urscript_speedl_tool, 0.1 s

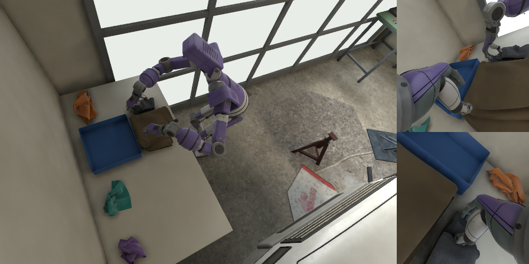R -253 1443 928, 23 97 12, -85 26 -45, 46, tips 15 16 124, 21 78 126, 4 78 126, -13 78 122. L -105 1305 665, -16 99 5, 94 17 -31, 51, tips 15 -14 124, 21 -80 126, 4 -80 126, -12 -81 122. Base. Camera 1469, 13 87 47, 99 -15 0

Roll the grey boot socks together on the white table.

speedl(in_tool([0.000, -0.001, 0.020, -0.52, -0.01, 0.01]), a=5) # right
rq_move(121) # right
set_thumb([-0.001, -0.015, 0.000]) # right
set_index([0.000, 0.000, 0.000]) # right
set_middle([0.000, 0.000, 0.000]) # right
set_ring([0.000, 0.000, 0.000]) # right
speedl(in_tool([0.000, 0.000, 0.000, 0.00, 0.00, 0.00]), a=5) # left
rq_move(118) # left
set_thumb([0.000, 0.000, 0.000]) # left
set_index([0.000, 0.000, 0.000]) # left
set_middle([0.000, 0.000, 0.000]) # left
set_ring([0.000, 0.000, 0.000]) # left
set_base([0.000, 0.000, 0.00])
